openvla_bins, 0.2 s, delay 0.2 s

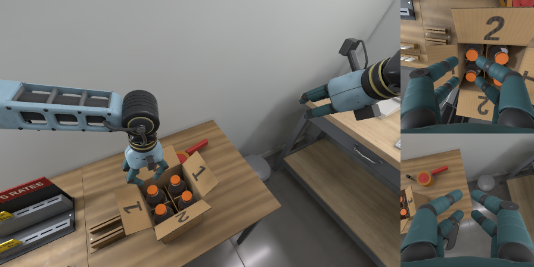R 265 -63 420, -15 13 98, 97 -19 17, 12, tips 19 -14 131, 19 14 131, -19 14 131, -19 -14 131. L -150 111 496, -17 67 72, 85 -27 46, 25, tips 19 20 131, 19 -21 131, -19 -21 131, -19 21 131. Base. Head 0 48. Camera 749, 0 -67 -74

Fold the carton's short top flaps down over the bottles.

128 128 127 128 128 128 27 128 128 128 128 128 128 128 128 128 128 128 128 128 128 127 128 128 128 57 128 128 128 128 128 128 128 128 128 128 128 128 109 115 145 128 128
